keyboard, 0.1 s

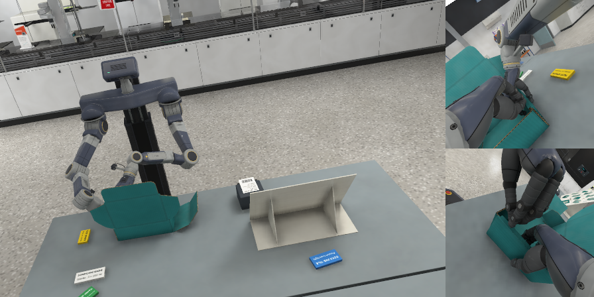R -628 1105 1318, 0 100 0, 94 0 34, 18, tips 15 26 126, 22 74 126, 6 45 117, -11 43 111, -29 63 110. L -631 1040 1386, -12 90 -42, 21 44 87, 0, tips 16 -47 122, 22 -53 126, 8 -50 124, -13 -51 122, -28 -53 109. Base. Camera 1932, -7 50 86, 99 14 0

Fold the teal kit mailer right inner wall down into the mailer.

R> x1 thumb 0 -5 0 index 0 2 0 middle 1 3 1 ring 0 1 0 little 0 1 0 L> thumb -3 30 13 index 2 -23 7 middle 0 -18 5 ring 0 -11 0 little -1 -12 1
